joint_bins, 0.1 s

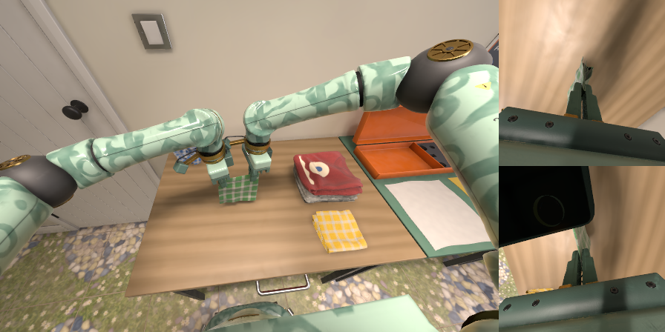R joints 112 19 -120 94 126 -71 -14, 486 -67 923, -3 8 -100, 98 19 -1, 4. L joints 84 19 -82 95 112 -109 31, 472 28 928, 2 -8 -100, 98 19 0, 5. Torso joints 313. Base. Head -8 48. Camera 154 -11 1347, 66 -9 -74, -14 -99 0

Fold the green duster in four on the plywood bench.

131 128 125 131 127 131 141 0 127 127 130 123 130 127 115 0 128 128 128 128 128 128
